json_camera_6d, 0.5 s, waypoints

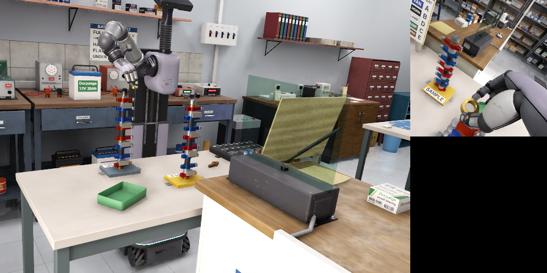R -284 -207 1495, 21 86 47, 61 26 -75, 15, tips 13 18 105, 13 55 106, 6 37 57, -8 35 51. Base. Camera 586, 10 -96 -26
{"arm": {"position": [-0.284, -0.207, 1.495], "rotation": [0.763, -0.443, 0.471, 0.613, 0.261, -0.746], "gripper": 0.015, "thumb": [0.013, 0.018, 0.105], "index": [0.013, 0.055, 0.106], "middle": [0.006, 0.037, 0.057], "ring": [-0.008, 0.035, 0.051]}, "base": [0.000, 0.000, 0.000]}

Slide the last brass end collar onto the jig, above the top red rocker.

{"arm": {"position": [-0.323, -0.200, 1.481], "rotation": [0.764, -0.440, 0.472, 0.612, 0.263, -0.746], "gripper": 0.000, "thumb": [0.014, 0.024, 0.104], "index": [0.014, 0.048, 0.104], "middle": [0.006, 0.037, 0.057], "ring": [-0.008, 0.035, 0.051]}, "base": [0.000, 0.000, 0.000]}
